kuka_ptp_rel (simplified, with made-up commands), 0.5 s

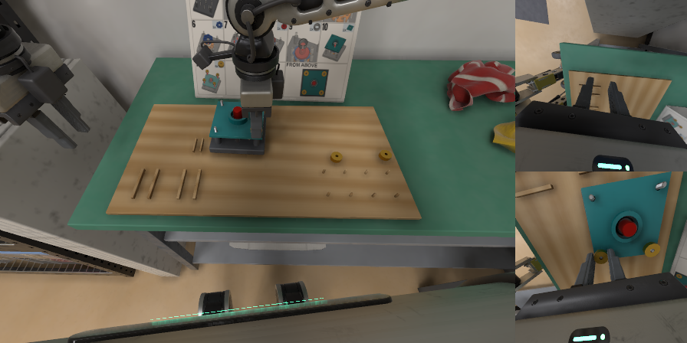R joints 108 18 -111 96 -74 74 167, 429 -39 80, 0 0 -100, 100 -8 0, 24. L joints 104 64 -97 113 98 -93 125, 398 276 127, 0 0 -100, 97 -25 0, 28. Torso joints 379. Base. Head -6 56. Camera 111 -7 390, 56 -6 -83, -11 -99 0

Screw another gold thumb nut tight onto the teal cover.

R: PTP_REL {A1 -1.28, A2 0.40, A3 1.38, A4 0.01, A5 -1.28, A6 1.05, A7 -15.70}
R: GRIP(38.8)
L: GRIP(27.0)
